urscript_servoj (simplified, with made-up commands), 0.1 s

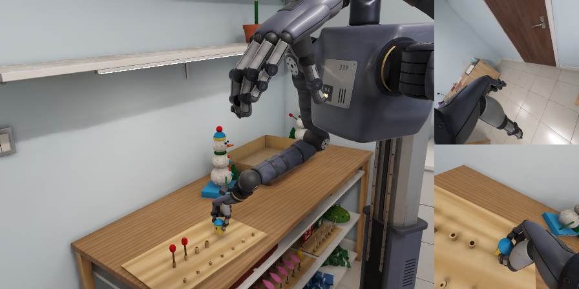R joints -23 15 -9 102 -27 -63 96, 348 -327 815, 19 9 -98, 39 -92 -1, 14, tips 15 27 124, 15 67 125, 6 44 63, -10 41 57, -21 41 52. L joints 89 72 -49 114 82 -98 37, 471 351 1398, 0 0 -100, -100 0 0, 96, tips 15 12 123, 21 -106 124, 4 -106 125, -13 -107 122, -28 -104 102. Torso joints 894. Camera 694 764 1489, -29 -91 -30, -95 32 -5
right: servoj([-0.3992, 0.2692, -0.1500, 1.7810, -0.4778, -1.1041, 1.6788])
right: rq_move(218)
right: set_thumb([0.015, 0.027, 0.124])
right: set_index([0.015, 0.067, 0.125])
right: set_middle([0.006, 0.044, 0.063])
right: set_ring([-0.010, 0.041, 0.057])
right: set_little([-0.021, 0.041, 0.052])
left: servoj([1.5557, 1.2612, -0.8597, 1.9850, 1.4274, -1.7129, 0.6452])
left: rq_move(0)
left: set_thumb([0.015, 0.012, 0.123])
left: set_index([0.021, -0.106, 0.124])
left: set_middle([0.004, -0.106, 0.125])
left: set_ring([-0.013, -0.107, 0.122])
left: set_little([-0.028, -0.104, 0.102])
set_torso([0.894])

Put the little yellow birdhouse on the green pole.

right: servoj([-0.4608, 0.2736, -0.0444, 1.8378, -0.4429, -1.1536, 1.7191])
right: rq_move(255)
right: set_thumb([0.016, 0.034, 0.122])
right: set_index([0.016, 0.060, 0.123])
right: set_middle([0.006, 0.045, 0.063])
right: set_ring([-0.011, 0.042, 0.057])
right: set_little([-0.021, 0.041, 0.051])
left: servoj([1.5551, 1.2610, -0.8601, 1.9845, 1.4267, -1.7121, 0.6447])
